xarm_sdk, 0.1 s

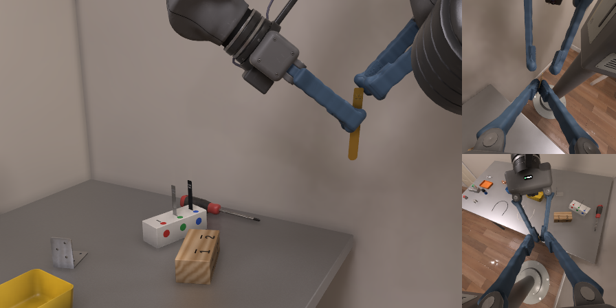R 245 299 353, -13 69 -72, 99 17 -1, 24. L 240 325 306, 14 -79 -60, -98 -18 0, 0. Camera -380 412 431, 95 12 -28, 12 -99 0
right.set_servo_cartesian([244.7, 298.5, 352.8, -179.3, -44.3, 99.4])
right.set_gripper_position(162)
left.set_servo_cartesian([239.7, 324.9, 306.3, 179.7, -52.9, -79.6])
left.set_gripper_position(0)

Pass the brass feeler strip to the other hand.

right.set_servo_cartesian([241.7, 314.2, 344.7, -179.4, -44.7, 99.5])
left.set_servo_cartesian([239.7, 325.0, 306.3, 179.7, -52.9, -79.6])
